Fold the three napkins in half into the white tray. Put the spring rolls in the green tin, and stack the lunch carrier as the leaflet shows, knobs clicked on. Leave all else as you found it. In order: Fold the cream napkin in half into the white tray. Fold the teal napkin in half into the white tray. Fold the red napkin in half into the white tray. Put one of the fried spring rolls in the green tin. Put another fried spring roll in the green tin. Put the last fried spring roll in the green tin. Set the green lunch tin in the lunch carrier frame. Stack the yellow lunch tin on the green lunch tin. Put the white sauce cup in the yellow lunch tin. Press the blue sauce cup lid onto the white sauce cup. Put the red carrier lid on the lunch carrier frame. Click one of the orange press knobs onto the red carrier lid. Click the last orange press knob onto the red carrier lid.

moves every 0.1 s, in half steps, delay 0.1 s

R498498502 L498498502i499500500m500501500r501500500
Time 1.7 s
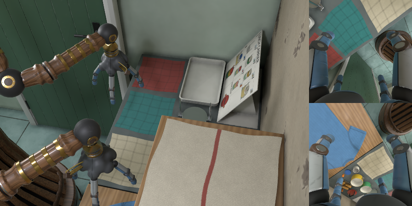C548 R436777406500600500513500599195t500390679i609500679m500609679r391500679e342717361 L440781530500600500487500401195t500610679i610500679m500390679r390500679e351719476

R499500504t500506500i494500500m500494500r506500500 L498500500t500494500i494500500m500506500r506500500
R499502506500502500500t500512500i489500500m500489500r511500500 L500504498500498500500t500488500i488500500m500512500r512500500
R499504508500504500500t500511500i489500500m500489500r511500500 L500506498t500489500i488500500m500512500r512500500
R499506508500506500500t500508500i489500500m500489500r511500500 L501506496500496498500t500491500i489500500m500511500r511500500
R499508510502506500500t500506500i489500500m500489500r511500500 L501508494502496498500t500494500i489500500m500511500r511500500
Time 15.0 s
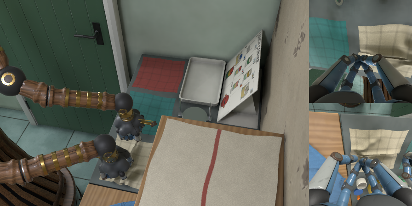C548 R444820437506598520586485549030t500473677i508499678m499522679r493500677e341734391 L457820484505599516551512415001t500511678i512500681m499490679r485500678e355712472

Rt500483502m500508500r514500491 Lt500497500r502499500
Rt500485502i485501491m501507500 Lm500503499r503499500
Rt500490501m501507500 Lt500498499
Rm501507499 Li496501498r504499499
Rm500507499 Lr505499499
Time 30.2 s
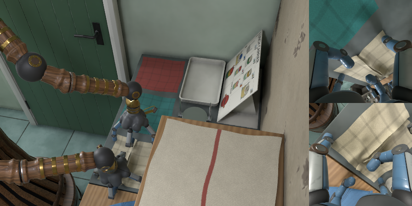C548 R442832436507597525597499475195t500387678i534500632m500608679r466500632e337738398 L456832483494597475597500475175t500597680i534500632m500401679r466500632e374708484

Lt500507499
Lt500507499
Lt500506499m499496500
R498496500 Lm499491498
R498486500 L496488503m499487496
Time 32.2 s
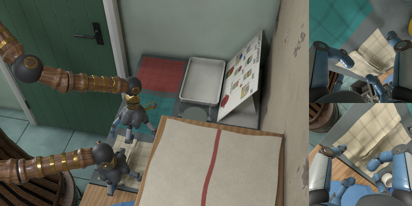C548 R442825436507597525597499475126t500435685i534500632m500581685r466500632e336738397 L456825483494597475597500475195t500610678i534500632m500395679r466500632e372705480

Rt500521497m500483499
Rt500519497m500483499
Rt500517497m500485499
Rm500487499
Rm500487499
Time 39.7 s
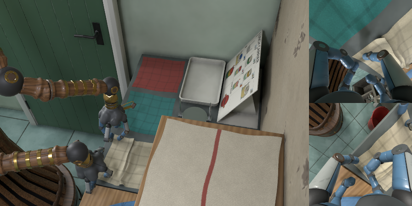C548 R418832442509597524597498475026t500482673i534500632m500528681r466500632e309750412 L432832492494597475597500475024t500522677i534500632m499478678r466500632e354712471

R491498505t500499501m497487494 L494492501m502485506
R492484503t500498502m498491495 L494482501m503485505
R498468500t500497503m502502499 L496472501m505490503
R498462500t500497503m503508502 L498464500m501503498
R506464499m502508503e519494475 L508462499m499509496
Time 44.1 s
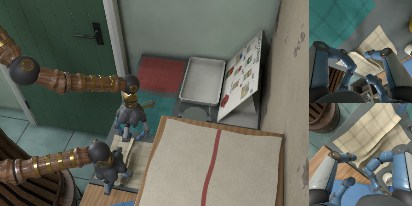C548 R439824436507597525597500475043t500470677i534500632m500533679r466500632e333740397 L454824484493597475597500475042t500530677i534500632m500468679r466500632e370705477

R498528502 L498528500
R498528500 L498526502
R498522500 L498520502
R498516500 L496516503
L498508502
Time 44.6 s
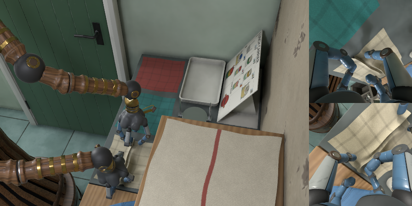C548 R440832436507597525597500475043t500470677i534500632m500533679r466500632e335739398 L455831483493597475597500475042t500530677i534500632m500468679r466500632e372707482

R496504503 Lm501499500
Rm499501501 Lm502498501
R496502503t500501500m499501502 Lm503497501
Rt500504497m498502502 Lm504497502
Rt500503498m497502503 Lt500492500m503503501
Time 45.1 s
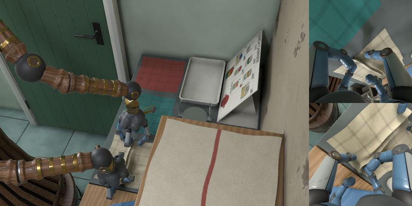C548 R440832435508597525597499475042t500470677i534500632m501532678r466500632e335739398 L455832484493597475597500475042t500530677i534500632m499468678r466500632e373708483

Rm497503503 Lm504507501
Rt500502497m496505502 Lt500494500
Rt500503497m496506501 Lm505507500
Rt500502498m496507500 L500506500m505507500
Lm506508500
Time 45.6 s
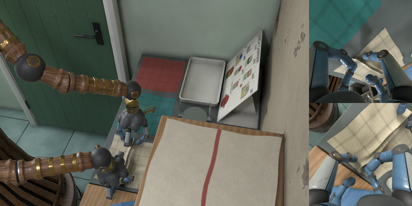C548 R440832436508597525597499475038t500475673i534500632m500532679r466500632e335739398 L454832484493597475597501475032t500523677i534500632m499471680r466500632e373708483

Rt500499501 Lm507508499
Rt500498502m497504502 Lm507511497
Rt500498502m497503502 Lm507514494
Rm498500502 Lm507514493
Rt500502498m498498502 Lm507512494
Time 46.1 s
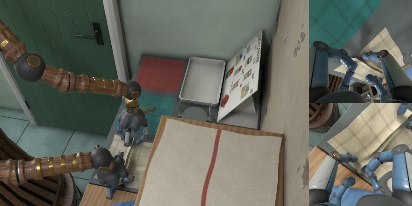C548 R440832436508597525597499475040t500474674i534500632m500533678r466500632e335739398 L454832484492597475597502475029t500522677i534500632m500474681r466500632e373708484

Rm498497502 Lm502503497
Rt500501498m497500502 Lt500499498m495492501
Rm497502502 Lt500498497m491490503
Rt500506501m498494501 Lt500497496m495490504
Rm497493500 Lt500498498m496491505
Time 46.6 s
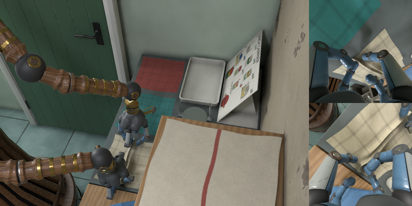C548 R440832435508597525597498475035t500476672i534500632m500530679r466500632e335739398 L455833483494597475597500475020t500520674i534500632m501480675r466500632e373708483

Rt500504502m497493500 Lt500498499m499492504
Rm497490498 Lm500492504
Rt500501499m497488496 Lt500500501m501492504
Rm497487494 Lt500501501m502492504
Rt500501499m497492495 Lt500502502m503492504
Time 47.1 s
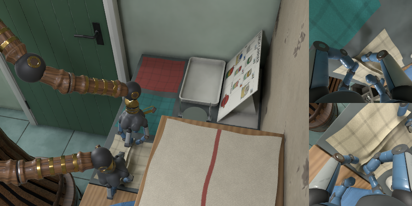C548 R441832435508597524597498475024t500481674i534500632m500524680r466500632e335739398 L455832483494597475597500475020t500517672i534500632m499477677r466500632e373708483

Rm499501498 Lt500502502m504492504
Rt500499501m501508501 Lt500503503m504492504
Rt500498502m503510502 Lt500503503m504492504
Rt500497503m505513505 Lt500503502m504491504
Rt500499502m505514506
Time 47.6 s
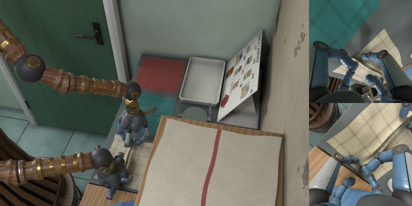C548 R440833436507597525597499475021t500481674i534500632m499521676r466500632e335739398 L455832483494597475597500475024t500521676i534500632m500477677r466500632e373708483

Rt500502498m503511505 Lm503490505
Rm500507504 Lm502489505
R498502502m497503503 L497504504m501489505
R498504502m494500502 L497506504m500487505
Rt500499501m491498502 Lm500487505
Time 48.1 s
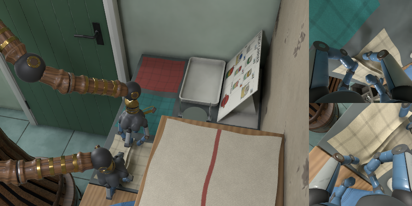C548 R440832435507597525597499475025t500482673i534500632m503526679r466500632e335739398 L455832483494597475597500475026t500523677i534500632m501477678r466500632e373708483

Rt500498502m489498501 Lm500486505
Rt500497503m489499501 Lm501486505
Rt500497503m489500500 Lm503486505
Rm490502499 Lt500488499m503504501
Rt500499501m490503499 Lm504507500
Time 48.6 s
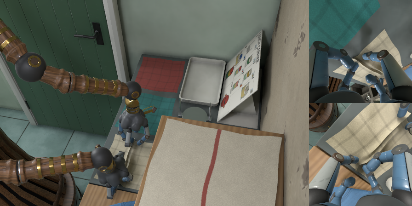C548 R440832436508597525597498475025t500479676i534500632m500523680r466500632e335739398 L455832484494597475597500475027t500522677i534500632m499476678r466500632e373708484

Rm491505499 Lt500487498m506507500
Rm494506500 Lt500496499m507507499
Rm497505501 Lt500503501m507507499
Rt500501498m500504503 Lt500506501m507507499
Rt500503496m503499502 Lm507507499
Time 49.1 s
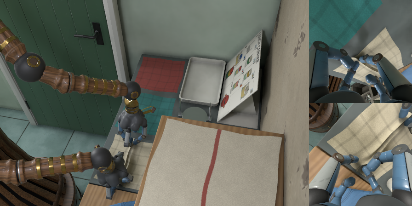C548 R440832436508597525597499475028t500478677i534500632m497526677r466500632e335739398 L454832484493597475597501475009t500510676i534500632m500481679r466500632e373708483

Rm505495501 Lm507507499
Rt500500501m506493500
Rt500499502m507494500 Lm506507497
Rt500501499m505498501 Lm505507496
Rm501504502 Lm504507496
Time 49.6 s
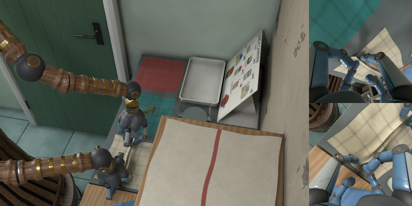C548 R440832435507597524597499475020t500480675i534500632m503520678r466500632e335739398 L454832483492597475597501475012t500515677i534500632m501482680r466500632e373708483

Rm496511504 Lm503504496
Rt500507500m493502503 Lm502500498
Rt500506501m490497501 Lm502497500
Rt500504502m489493499 Lt500499499m499492504
Rt500499503m489493499 Lt500497498m497490505
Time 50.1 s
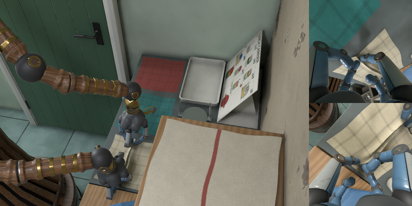C548 R440832436507597525597499475011t500487674i534500632m502517678r466500632e335739398 L455833483493597475597500475007t500513676i534500632m502487675r466500632e373708484

Rt500498503m489494499 Lt500496496m495491505
Rt500498502m493500501 Lt500501500
Rm496505502 Lt500503503m496491505
Rm499510503 Lt500504504
R494506501m502509502 Lm499492505
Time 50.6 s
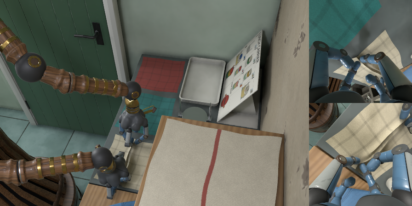C548 R440832436508597525597499475008t500485677i534500632m497513678r466500632e335739398 L455833484494597475597500475007t500512675i534500632m499485676r466500632e373708484

Rm504510503 Lm501492505
Rt500501499m505512504 Lt500499499m503492505
Rt500503497m506513506 Lt500498496m505491505
Rt500504496 Lt500500499m505489505
Rt500502498m504509505 Lt500487497m503496503
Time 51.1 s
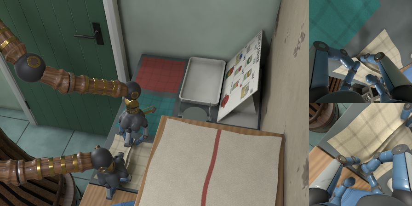C548 R440832435507597525597499475010t500487676i534500632m501517677r466500632e335739398 L455832483494597475597500475007t500513675i534500632m500485678r466500632e373708483

Rt500498502m501507504 Lt500489498m500512495
Rm499505504 Lt500487496m500512494
Rt500497503m497504503
Rt500498502m495504503
Rm494505503
